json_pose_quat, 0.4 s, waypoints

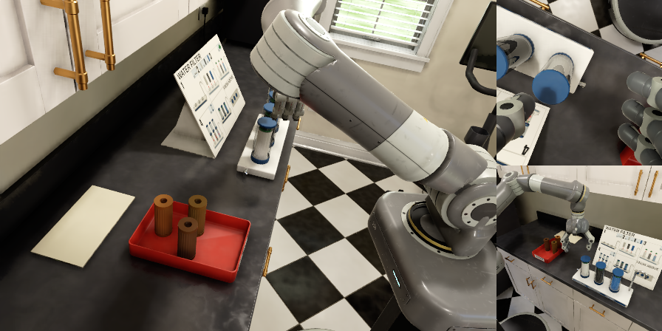R 320 -449 1173, 1 0 -100, -12 99 -1, 89, tips 0 -57 176, 30 55 178, 0 55 178, -30 55 178. Camera 518 470 1640, -12 -79 -60, -99 4 14
{"arm": {"position": [0.320, -0.449, 1.173], "rotation": [0.003, -0.059, 0.998, -0.002], "gripper": 0.089, "thumb": [0.000, -0.057, 0.176], "index": [0.030, 0.055, 0.178], "middle": [0.000, 0.055, 0.178], "ring": [-0.030, 0.055, 0.178]}}

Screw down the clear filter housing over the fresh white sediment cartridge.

{"arm": {"position": [0.295, -0.405, 1.201], "rotation": [0.000, -0.199, 0.980, 0.001], "gripper": 0.090, "ring": [-0.030, 0.056, 0.178]}}
